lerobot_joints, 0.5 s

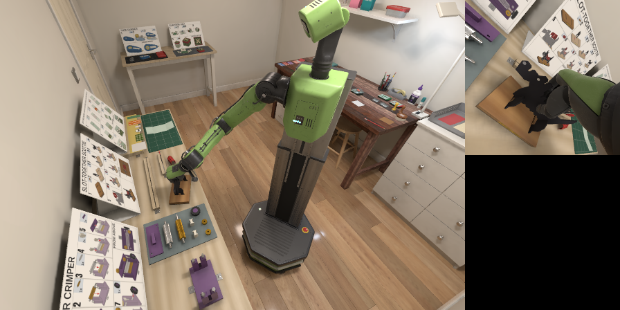R joints -4 41 102 -91 52, 388 -491 94, -27 -21 -94, 60 -80 0, 0, tips 15 39 124, 24 52 125, 6 52 125, -10 43 55. Torso joints 809. Base. Camera 867 105 940, -63 -36 -69, -49 87 0
{"j1.pos": -3.6, "j2.pos": 41.5, "j3.pos": 102.1, "j4.pos": -91.3, "j5.pos": 51.9, "grip.pos": 0, "thumb_x.pos": 14.7, "thumb_y.pos": 39.1, "thumb_z.pos": 123.8, "index_x.pos": 23.6, "index_y.pos": 52.5, "index_z.pos": 124.8, "middle_x.pos": 6.0, "middle_y.pos": 52.0, "middle_z.pos": 125.1, "ring_x.pos": -9.9, "ring_y.pos": 43.3, "ring_z.pos": 55.4, "t1.pos": 809.1, "forward.pos": 0.0, "left.pos": 0.0, "turn_left.pos": 0.0}

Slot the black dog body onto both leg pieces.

{"j1.pos": -3.6, "j2.pos": 40.9, "j3.pos": 100.7, "j4.pos": -89.9, "j5.pos": 51.8, "grip.pos": 1, "thumb_x.pos": 15.0, "thumb_y.pos": 52.2, "thumb_z.pos": 118.8, "index_x.pos": 22.0, "index_y.pos": 45.8, "index_z.pos": 122.1, "middle_x.pos": 5.5, "middle_y.pos": 45.2, "middle_z.pos": 121.6, "ring_x.pos": -9.9, "ring_y.pos": 42.8, "ring_z.pos": 55.8, "t1.pos": 809.1, "forward.pos": 0.0, "left.pos": 0.0, "turn_left.pos": 0.0}
